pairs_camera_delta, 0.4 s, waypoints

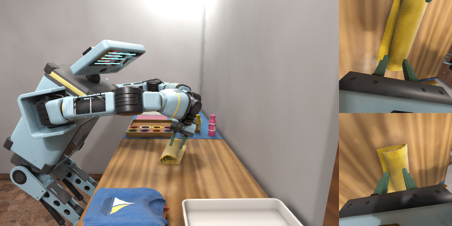R 32 150 1069, -30 88 35, -94 -33 2, 38. L 53 121 1213, -32 94 12, -95 -33 1, 40. Base. Camera 455, 2 -98 -22

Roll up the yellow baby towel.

R: position x=-13 y=-23 z=+2 rotation rx=-2.6 ry=+2.1 rz=-10.3 grip=+6 | L: position x=-38 y=-60 z=+26 rotation rx=-1.8 ry=+2.3 rz=-10.5 grip=+3 | base forward=+0 left=+0 turn_left=+0.0
